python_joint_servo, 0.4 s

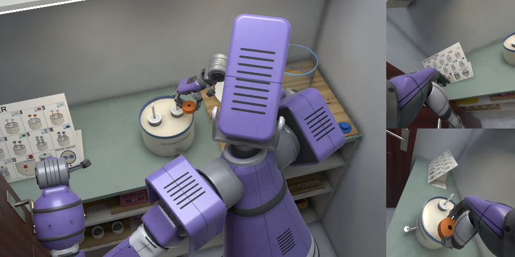R joints 53 40 -30 119 52 -86 12, 466 -136 227, 0 0 -100, 82 57 0, 43, tips 15 17 124, 24 75 125, 6 76 125, -10 43 56. L joints 21 60 24 127 63 -96 21, 392 376 312, 0 0 -100, -100 0 0, 96, tips 15 12 123, 21 -106 124, 4 -106 125, -13 -107 122. Torso joints 497. Base. Camera -337 417 1307, 51 -36 -78, -61 -80 -3
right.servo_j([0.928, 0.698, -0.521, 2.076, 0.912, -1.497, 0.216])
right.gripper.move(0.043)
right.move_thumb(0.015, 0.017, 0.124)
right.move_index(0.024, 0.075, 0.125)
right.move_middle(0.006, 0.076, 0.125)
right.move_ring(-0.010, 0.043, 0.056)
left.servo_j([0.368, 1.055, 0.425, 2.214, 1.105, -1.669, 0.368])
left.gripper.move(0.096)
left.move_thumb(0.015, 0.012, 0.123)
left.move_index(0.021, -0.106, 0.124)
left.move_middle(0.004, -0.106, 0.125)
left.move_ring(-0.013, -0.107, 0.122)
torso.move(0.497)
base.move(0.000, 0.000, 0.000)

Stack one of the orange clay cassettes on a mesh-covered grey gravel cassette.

right.servo_j([1.191, 0.451, -0.640, 1.808, 0.832, -1.568, 0.237])
right.gripper.move(0.029)
right.move_thumb(0.015, 0.034, 0.121)
right.move_index(0.023, 0.066, 0.123)
right.move_middle(0.006, 0.067, 0.123)
right.move_ring(-0.010, 0.042, 0.056)
left.servo_j([0.366, 1.053, 0.428, 2.213, 1.105, -1.668, 0.366])
